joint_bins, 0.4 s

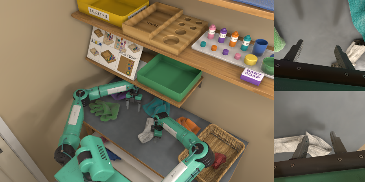R joints 114 16 -118 94 -58 64 -58, 564 0 48, -10 14 -98, -85 -53 1, 52. L joints 98 37 -98 72 -68 99 -124, 660 261 69, -28 -12 -95, 35 -94 1, 76. Torso joints 493. Base. Camera -155 -465 1362, 54 45 -71, 61 -79 -4

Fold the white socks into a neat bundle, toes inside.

127 119 120 122 126 114 174 104 128 128 128 128 128 128 128 175 128 128 128 128
